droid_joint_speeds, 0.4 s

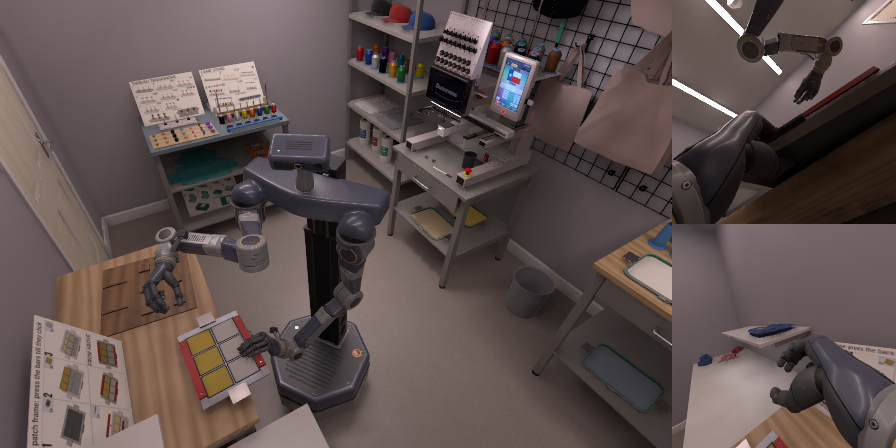R joints -35 103 90 113 -22 -111 -50, 528 -166 334, 36 79 -50, 89 -12 45, 32, tips 15 23 124, 24 71 125, 6 70 125, -10 40 66, -22 39 60. L joints 85 -8 -111 51 -8 83 -1, 429 -59 22, 85 -50 17, 15 -8 -99, 1, tips 14 -35 125, 21 -50 125, 4 -52 124, -12 -53 122, -27 -60 110. Torso joints 566. Base. Camera 922 538 1203, -68 -33 -65, -43 90 0

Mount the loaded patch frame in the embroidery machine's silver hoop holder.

[0.01, 0.00, 0.00, 0.00, 0.00, 0.00, 0.00, 0.66, 0.000, 0.000, 0.000, 0.000, 0.000, 0.000, 0.000, 0.000, 0.000, 0.000, 0.000, 0.000, 0.000, 0.000, 0.000, -0.56, 0.73, -0.64, 0.85, 1.53, -0.28, -1.11, 1.00, 0.000, 0.000, 0.000, 0.000, -0.003, 0.000, 0.000, 0.000, 0.000, 0.000, 0.000, 0.000, 0.000, 0.002, -0.001, 0.000, 0.000, 0.000, 0.000]
